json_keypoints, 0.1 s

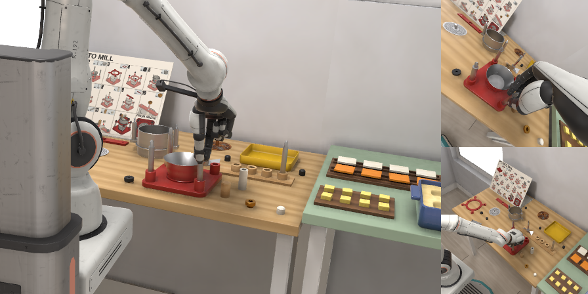R 479 -202 119, 3 1 -100, 100 0 3, 4, tips 22 54 176, 34 80 178, 9 79 178, -14 61 79, -31 59 72. Base. Camera -944 -441 596, 95 13 -30, 16 -98 8
{"arm": {"points": [475.5, -203.5, 238.5, 466.6, -202.0, 118.3, 490.9, -201.9, 118.9], "thumb": [21.7, 53.9, 176.4], "index": [34.3, 80.0, 178.2], "middle": [9.0, 78.9, 177.9], "ring": [-14.2, 61.0, 79.2], "little": [-31.0, 59.1, 72.4]}, "base": [0.0, 0.0, 0.000]}

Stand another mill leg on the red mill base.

{"arm": {"points": [474.4, -203.3, 234.1, 467.8, -201.9, 113.8, 487.7, -201.9, 114.4], "thumb": [22.4, 65.8, 172.7], "index": [32.7, 74.2, 176.1], "middle": [8.7, 73.3, 175.4], "ring": [-14.4, 61.4, 78.5], "little": [-30.2, 58.6, 73.2]}}
